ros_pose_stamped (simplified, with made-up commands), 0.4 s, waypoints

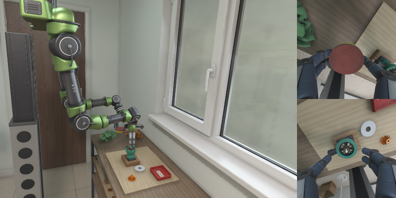R 501 -66 936, 0 0 -100, -29 -96 0, 75, tips 0 -46 145, 12 46 147, -12 46 147. L 499 158 942, 0 0 -100, 40 -92 0, 67, tips 0 43 145, 12 -41 147, -12 -41 146. Base. Camera 19 -1214 1526, 45 87 -22, 89 -45 6
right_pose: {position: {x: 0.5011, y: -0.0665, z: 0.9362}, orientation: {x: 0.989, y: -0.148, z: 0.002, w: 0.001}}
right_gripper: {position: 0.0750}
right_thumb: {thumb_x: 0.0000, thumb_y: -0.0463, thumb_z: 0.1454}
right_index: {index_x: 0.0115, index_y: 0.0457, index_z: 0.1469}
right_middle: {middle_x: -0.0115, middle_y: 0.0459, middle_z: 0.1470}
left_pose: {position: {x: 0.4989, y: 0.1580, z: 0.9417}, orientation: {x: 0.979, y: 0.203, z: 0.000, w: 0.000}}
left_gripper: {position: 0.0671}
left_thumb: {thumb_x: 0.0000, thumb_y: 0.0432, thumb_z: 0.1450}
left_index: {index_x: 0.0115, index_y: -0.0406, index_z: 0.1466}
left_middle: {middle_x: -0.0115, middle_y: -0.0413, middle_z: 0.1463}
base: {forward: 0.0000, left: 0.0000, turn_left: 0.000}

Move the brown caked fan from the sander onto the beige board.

right_pose: {position: {x: 0.5021, y: -0.0654, z: 0.9275}, orientation: {x: 0.989, y: -0.149, z: 0.001, w: 0.001}}
right_gripper: {position: 0.0500}
right_thumb: {thumb_x: 0.0000, thumb_y: -0.0323, thumb_z: 0.1454}
right_index: {index_x: 0.0115, index_y: 0.0319, index_z: 0.1470}
right_middle: {middle_x: -0.0115, middle_y: 0.0326, middle_z: 0.1470}
left_pose: {position: {x: 0.4989, y: 0.1580, z: 0.9419}, orientation: {x: 0.979, y: 0.203, z: 0.000, w: 0.000}}
left_gripper: {position: 0.0521}
left_thumb: {thumb_x: 0.0000, thumb_y: 0.0246, thumb_z: 0.1423}
left_index: {index_x: 0.0115, index_y: -0.0280, index_z: 0.1446}
left_middle: {middle_x: -0.0115, middle_y: -0.0276, middle_z: 0.1447}
base: {forward: 0.0000, left: 0.0001, turn_left: 0.000}
